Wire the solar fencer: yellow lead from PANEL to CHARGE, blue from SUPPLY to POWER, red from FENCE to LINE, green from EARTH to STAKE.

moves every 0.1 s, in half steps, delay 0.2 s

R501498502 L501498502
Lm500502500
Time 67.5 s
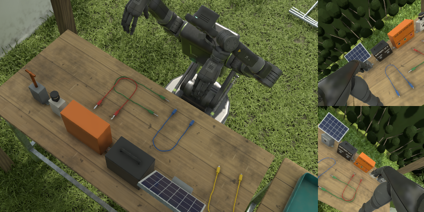C559 R495767518500600500441500419096t515488623i521606624m504606625r487607622l472604602e500781583 L563790457500600500559500581096t515512623i521394624m504394625r487393622l472396602e639791475

Li498500500m500519499r500511501l500502501
Li496500500m500544485r500542494l502524507
Li495500500m502555462r502564467l506554496
R502498503 Lm502541456r503551448l507561468
Li498500500r502524456l504538454
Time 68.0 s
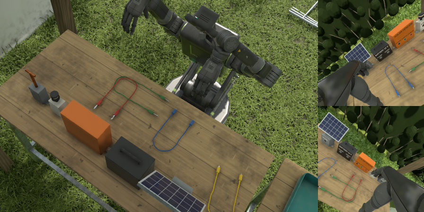C559 R495767518500600500441500419096t515488623i521606624m504606625r487607622l472604602e500781583 L563790457500600500559500581081t515512623i517394624m504438610r488437614l474423609e639791475

Lr501504479l502512463
Lm500501493l500500483
Lr500499495l501499494
B501504500
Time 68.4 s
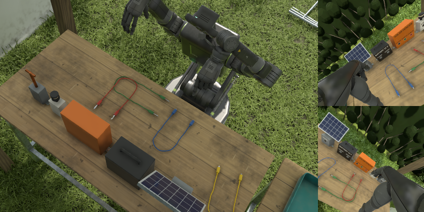C559 R495767518500600500441500419096t515488623i521606624m504606625r487607622l472604602e500781583 L563790457500600500559500581072t515512623i516395624m506457578r490461571l479462562e639791475

Lr500500498 B505513501
Lr500500499 B509526501
B513539501
B517549502
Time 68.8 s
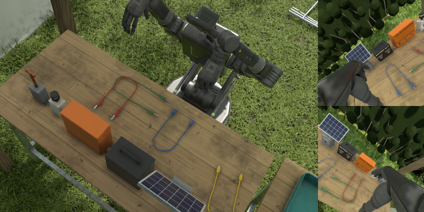C559 R496767516501600499441500419096t515488623i521606624m504606625r487607622l472604602e501781581 L565789456500600499559500581072t515512623i516395624m506457575r490460567l479461559e641791473

B519554503
B520557503
B519556502
B518553502
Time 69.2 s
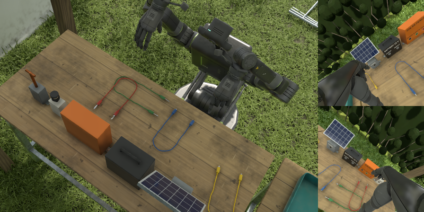C559 R512767494500600500442500418096t515488623i521606624m504606625r487607622l472604602e514781563 L580790434500600500558500582072t515512623i516395624m506457575r490460566l479460559e654792455

B516546502
B513536502
B508525501
B504512500
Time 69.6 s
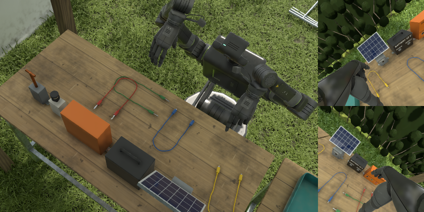C559 R527766473500600501443500418096t515488623i521606624m504606625r487607622l472604602e530781539 L597790413500600500557500582072t515512623i515395624m506457575r490460566l479460559e671791432

hold
hold
hold
hold
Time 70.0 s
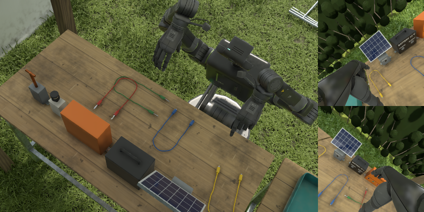C559 R528766472500600500443500418096t515488623i521606624m504606625r487607622l472604602e532781537 L597790412500600500558500582072t515512623i515395624m506457575r490460566l479460559e673791430

hold
hold
hold
hold
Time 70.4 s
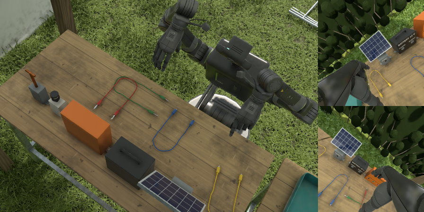C559 R528767471500600500443500418096t515488623i521606624m504606625r487607622l472604602e532781537 L598790411500600500557500582072t515512623i515395624m506457575r490460566l479460559e673791430

L503506498501504502500t500496501i500503501
L506520491502510503500t500491501i500509501
L510536482503518505500t500489501i500511501
L514548477504526507500t500488500i500512499
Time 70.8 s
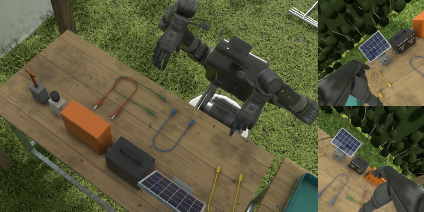C559 R528767471500600500443500418096t515488623i521606624m504606625r487607622l472604602e532781537 L598792411499600501560500580066t515508624i516399625m506457575r490460566l479460559e674793428

L519564470507534507500t500489495i500513490
L522576463510542508500t500488489i500514484
L522582460511544507500t500488484i500511485e551578464
L521584459511544507500t501491486i501510491e547574473
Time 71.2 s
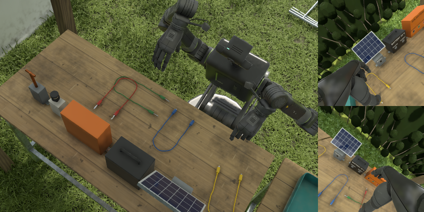C559 R528767471500600500443500418096t515488623i521606624m504606625r487607622l472604602e532781537 L600803406496600505574500567043t515494622i516415620m506457575r490460566l479460559e681801423

L522584460511544507500t501489492i501510497
L521586459511544507500t501490497i501506499
L520582460512544504500t500495499i500505500
L520584460512544504500i500502500
